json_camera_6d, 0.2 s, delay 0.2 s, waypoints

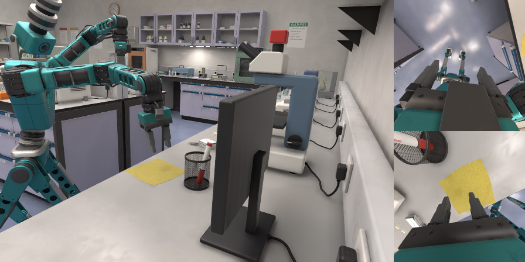R -121 49 868, 12 93 34, -85 28 -46, 44. L -357 -289 1228, -5 96 27, 31 27 -91, 94. Camera 388, 5 -96 -27
{"right": {"position": [-0.121, 0.049, 0.868], "rotation": [0.521, 0.236, -0.820, -0.845, 0.278, -0.457], "gripper": 0.044}, "left": {"position": [-0.357, -0.289, 1.228], "rotation": [0.951, -0.041, 0.307, 0.306, 0.271, -0.913], "gripper": 0.094}}

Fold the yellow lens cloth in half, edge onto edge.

{"right": {"position": [-0.141, 0.082, 0.892], "rotation": [0.754, 0.212, -0.622, -0.656, 0.187, -0.731], "gripper": 0.044}, "left": {"position": [-0.357, -0.289, 1.228], "rotation": [0.951, -0.041, 0.307, 0.306, 0.271, -0.913], "gripper": 0.094}}
